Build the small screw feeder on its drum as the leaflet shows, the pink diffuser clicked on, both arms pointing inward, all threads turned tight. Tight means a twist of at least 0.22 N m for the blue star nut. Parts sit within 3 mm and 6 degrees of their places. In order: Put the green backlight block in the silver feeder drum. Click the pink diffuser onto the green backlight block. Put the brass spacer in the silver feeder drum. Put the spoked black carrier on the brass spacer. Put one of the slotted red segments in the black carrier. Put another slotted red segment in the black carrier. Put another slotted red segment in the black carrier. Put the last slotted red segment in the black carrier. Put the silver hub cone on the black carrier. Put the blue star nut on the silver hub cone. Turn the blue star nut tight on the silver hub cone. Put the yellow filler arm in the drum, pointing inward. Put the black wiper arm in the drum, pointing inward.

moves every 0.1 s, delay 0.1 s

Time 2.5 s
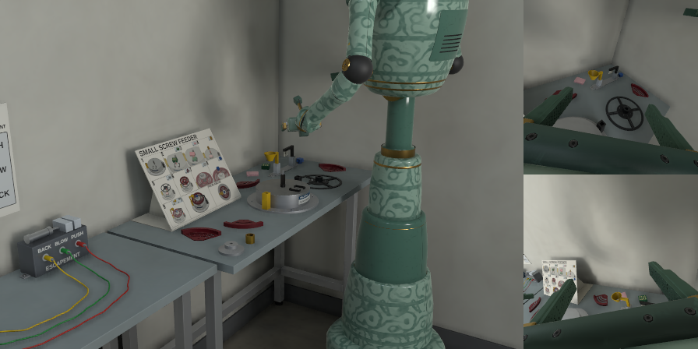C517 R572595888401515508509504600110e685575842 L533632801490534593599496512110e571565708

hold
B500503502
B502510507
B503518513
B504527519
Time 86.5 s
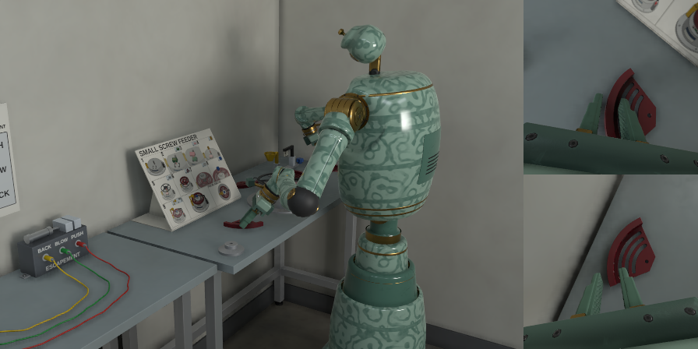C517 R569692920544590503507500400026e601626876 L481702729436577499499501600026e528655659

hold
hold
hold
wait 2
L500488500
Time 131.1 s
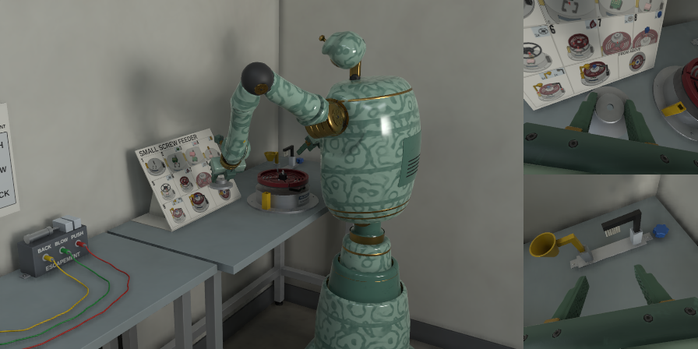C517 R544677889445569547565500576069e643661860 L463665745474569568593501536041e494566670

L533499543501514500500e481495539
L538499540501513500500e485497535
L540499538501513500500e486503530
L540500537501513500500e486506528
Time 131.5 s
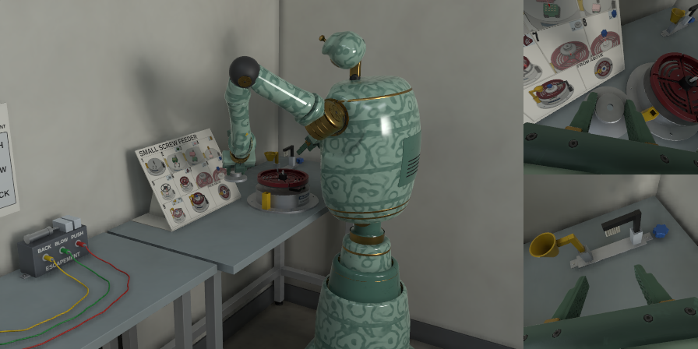C517 R544677889445569547565500576069e643661860 L477665764488569572599500516041e485564688

L540500537500513500500e487507531
L540500537500513500500e489508534
L540499537501512500500e489511531
L540499536501512500500e487520524
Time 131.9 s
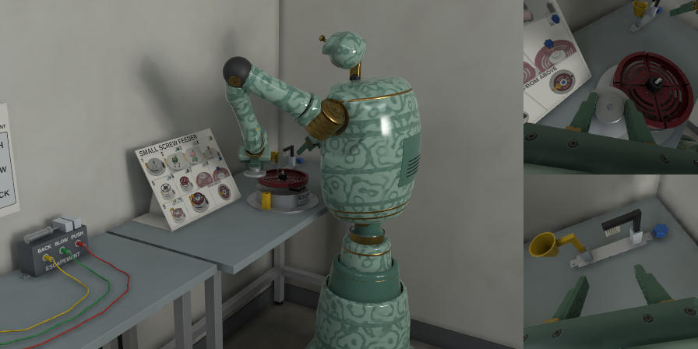C517 R544677889445569547565500576069e643661860 L495665781503569572600500496041e480566703

L538499535501512500500e484530516
L536499533501512500500e484538513
L530500528501510500500e485537509
L522500521500507500500e489534505
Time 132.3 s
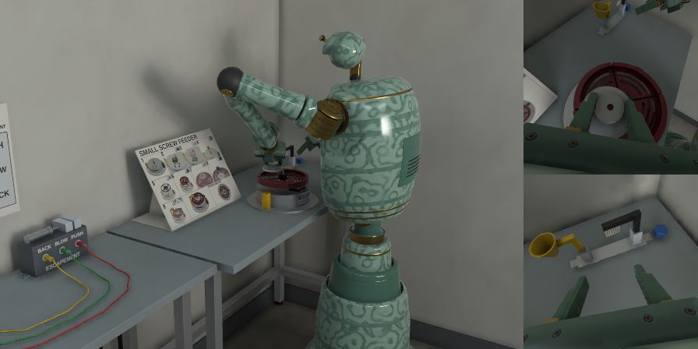C517 R544677889445569547565500576069e643661860 L512665796516568571597500478041e474577713

L511499510500504500500e495522502
L503500502
hold
hold
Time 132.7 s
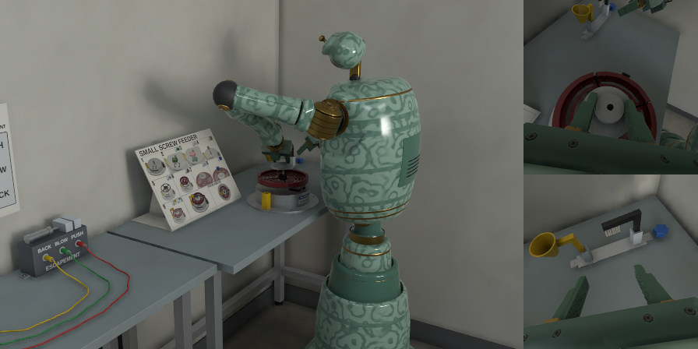C517 R544677889445569547565500576069e643661860 L519665802522568570596500470041e471586715

hold
R498499500
R494498501501500502500
R488497502501499504500e495498505
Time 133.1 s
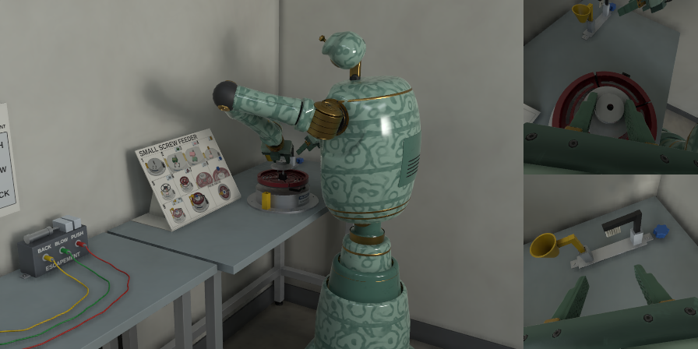C517 R543677889445569547565500576069e643661860 L519665802522568570596500471041e471586715

R482494502502498505500e492496510 L500499500
R476491503504498507500e489496511
R470490504505497509500e487495512
R465487504506495511500e486493514
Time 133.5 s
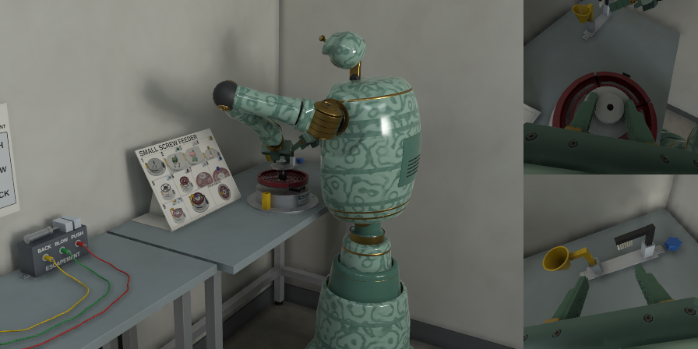C517 R534674890438562548563503578069e639660863 L518665802521568570596500471041e471586715

R462484503508493512500e484492516
R459482502510491513500e483489518
R457480500511489514500e482486519
R458478497512487513500e482483520
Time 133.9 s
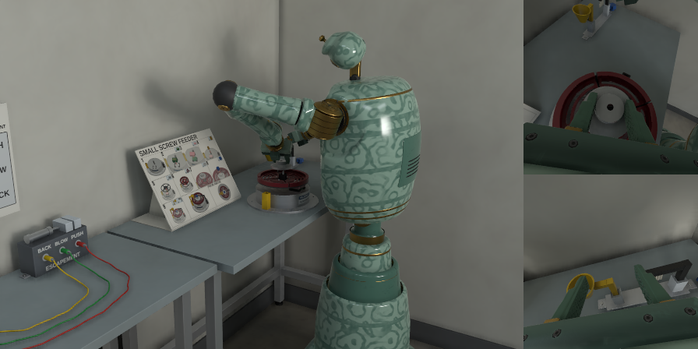C517 R517667892423543548554502584069e631657870 L518665802521568570596500471041e471586715

R460479494514484512500e482480520
R463482492516481511500e483476520
R467486490517479508500e485473520
R474493490518477504500e486471519
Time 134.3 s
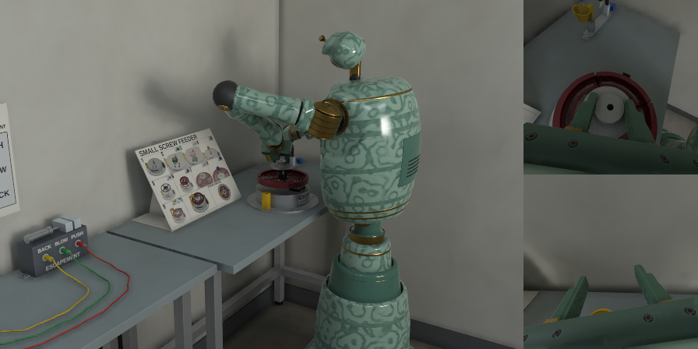C517 R499659889408520534532489594069e623649878 L518665802521568570596500471041e471586715

R483502491518475499500e489469518
R491510491518473495500e491468516
R498514490516473491500e491468514
R503515487513473488500e490469512
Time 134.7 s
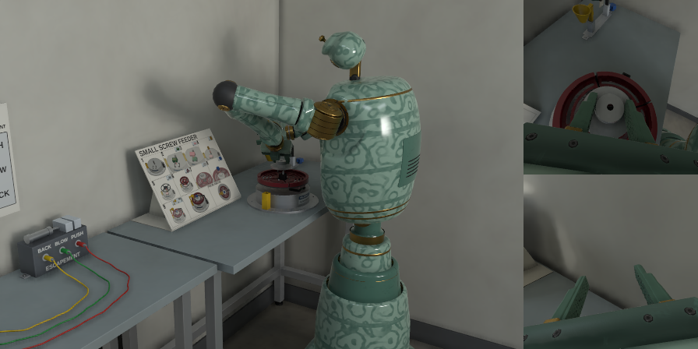C517 R492661885402518502496463593069e617636886 L518665802521568570596500471041e471586715

R506512484510474486500e487470510
R510512485509475483500
R516513492509478480500
R523514503509482477500
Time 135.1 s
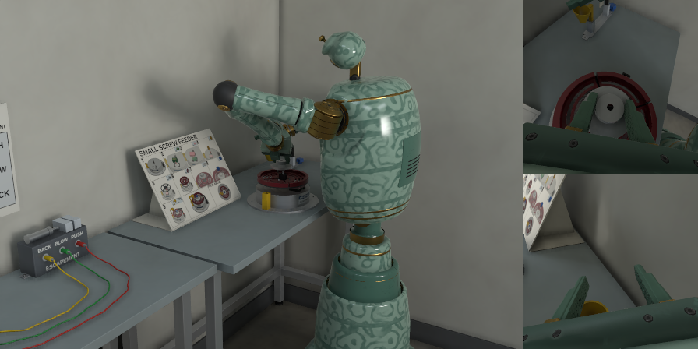C517 R495667879413541472454456577069e612624890 L518665802521568570596500471041e471586715

R529514515510487475500
R535511525510491474500
R540507533511495473500
R544505540512499472500e497469500
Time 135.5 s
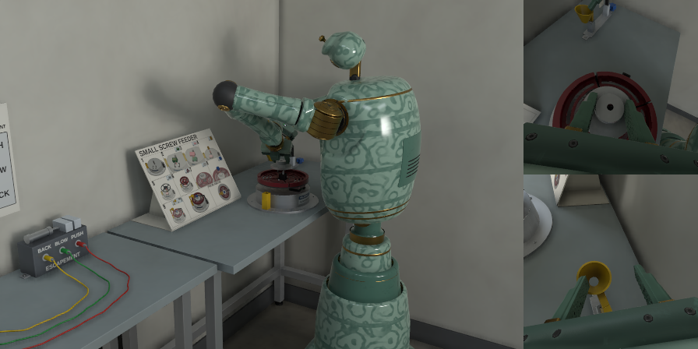C517 R507671886439571466428468561068e609611892 L518665802521568570596500471041e471586715

R549498546511503473500e500467499
R546491544510505475500e500472498
R543487540510507477500e500476498
R540484537509509480500e501479498
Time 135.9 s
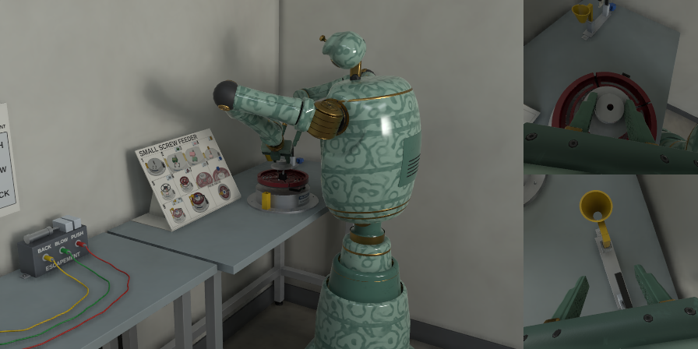C517 R528671905469593481423487562069e610599892 L519665802521568570596500471041e471586715

R538483533508510482500e502481496
R535483529507509485500e502484497
R529484523506509488500e503486497
R523487517505507490500
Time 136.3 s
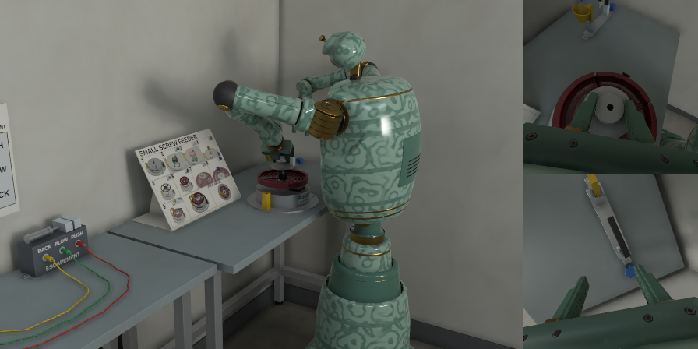C517 R544664919491599495431497572069e611591891 L519665802521568570596500471041e471586715

R517489512504505492500
R511493507503504495500
R505497503
hold
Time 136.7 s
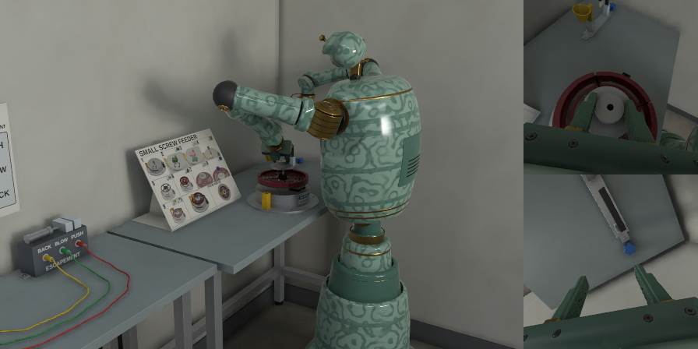C517 R550660924500600500436500577069e612587890 L518665802521568570596500471041e471586715

hold
R501499499
hold
hold
R500498500e500501500 L501498499e500500499
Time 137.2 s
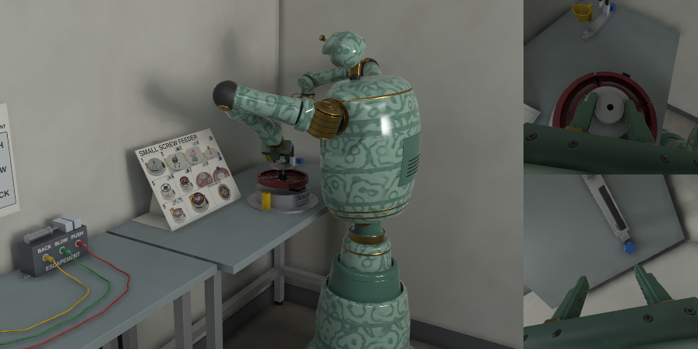C517 R550660924500600500436500577069e612587890 L518665802521568570596500471041e471586715

Re501504500 Le500500499
Re502508501 L500499500e500500500
Re503510501 Le501500500
R500499500e502509501 L501499500e501500500
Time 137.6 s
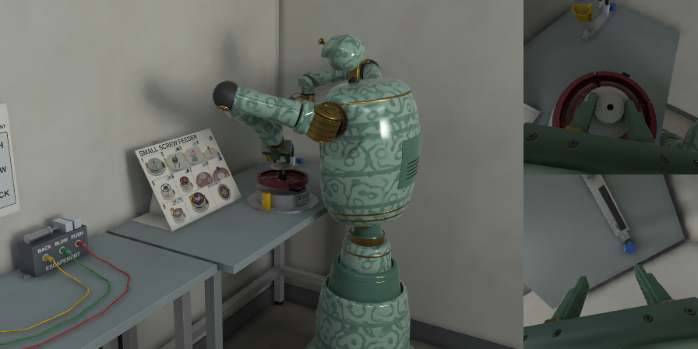C517 R550660924500600500436500577069e613589890 L518665802521568570596500471041e471586715

R501501499e501508501 L501500499e500501500
Re500504500 Le500500500
hold
hold
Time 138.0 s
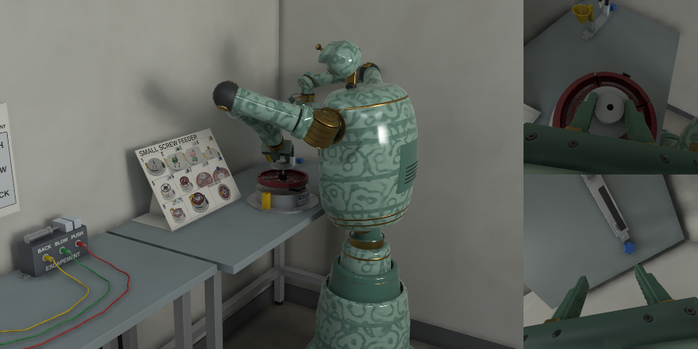C517 R550660924500600500436500577069e614592891 L518665802521568570596500471041e471586714

hold
hold
hold
L502502500
L503504499
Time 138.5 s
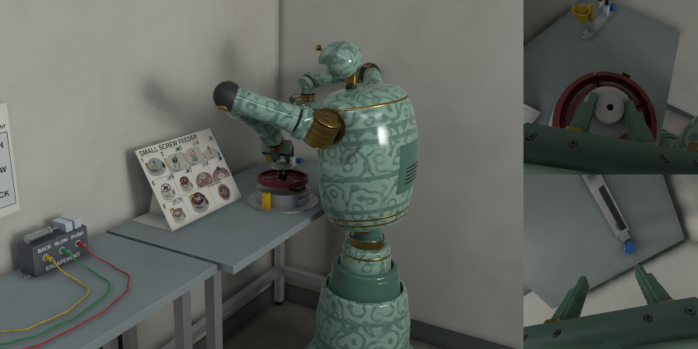C517 R550660924500600500436500577069e614592891 L518665802521568570596500471041e471586714

L504504499
L503504499
L502504500
L501504500
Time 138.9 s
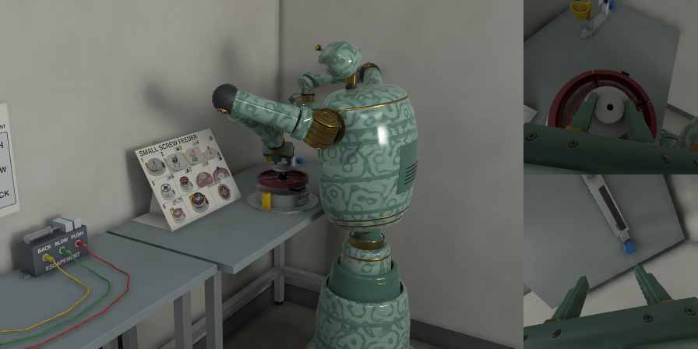C517 R550660924500600500436500577069e614592891 L520667802521568570596500471041e470589715

L501505500
L500505499
L500505499
L500505499
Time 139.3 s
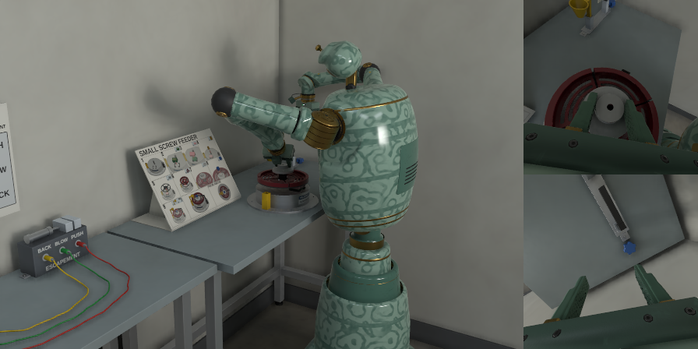C517 R550660924500600500436500577069e614592891 L520669802522568570596500471041e470592716

L500505500
L501505500
L501505500
L500504500
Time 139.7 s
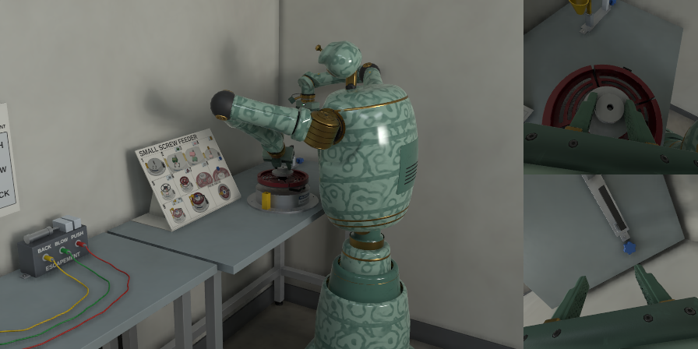C517 R550660924500600500436500577069e614592891 L520672802521568570596500471041e469594716

L500505499
L500505499
L500505500
L500505500
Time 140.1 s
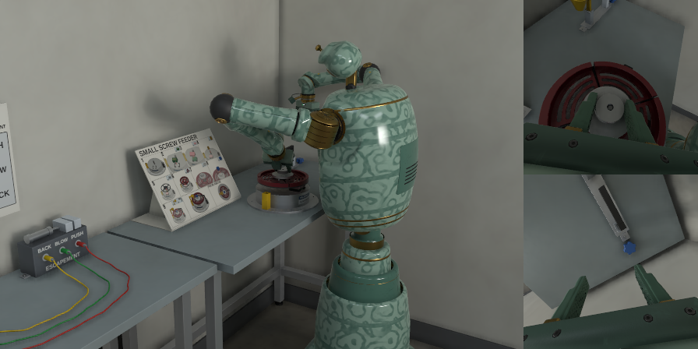C517 R550660924500600500436500577069e614592891 L520674802522568570596500471041e468597717

L500505499
L500504499
L500504500
L500503500
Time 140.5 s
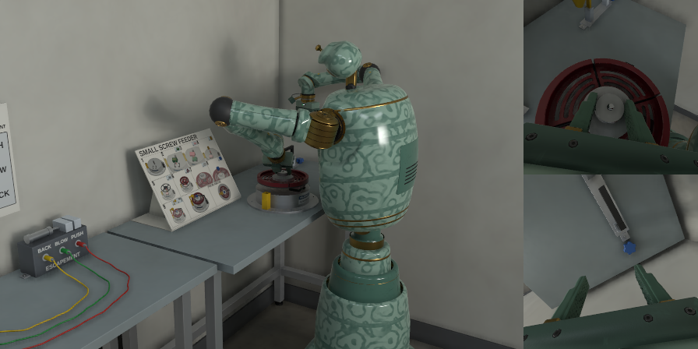C517 R550660924500600500436500577069e614592891 L520676802522568570596500471041e468599717

L500503499500500501500
L500500500500500500500
hold
hold
